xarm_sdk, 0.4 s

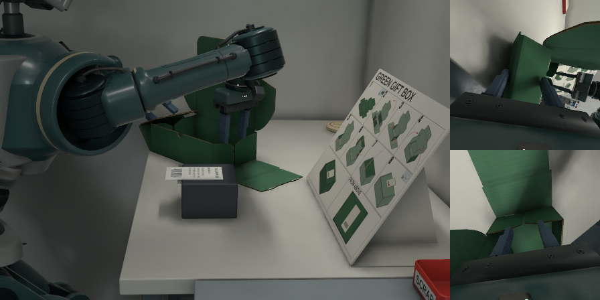R 505 -118 82, 0 10 -100, -100 -2 0, 51. L 508 140 74, 36 -72 -59, 0 -63 78, 65. Base. Camera -475 -1098 487, 66 68 -30, 72 -69 2
right.set_servo_cartesian([505.3, -117.9, 82.1, -179.9, 5.6, -89.0])
right.set_gripper_position(392)
left.set_servo_cartesian([507.6, 139.9, 73.7, 127.3, -13.0, 16.6])
left.set_gripper_position(501)
base.move(0.0, 0.0, 0.0)

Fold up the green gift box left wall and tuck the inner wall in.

right.set_servo_cartesian([505.3, -118.3, 72.8, -180.2, 5.6, -89.0])
right.set_gripper_position(394)
left.set_servo_cartesian([511.4, 102.1, 78.5, 140.9, -22.3, 17.9])
left.set_gripper_position(494)
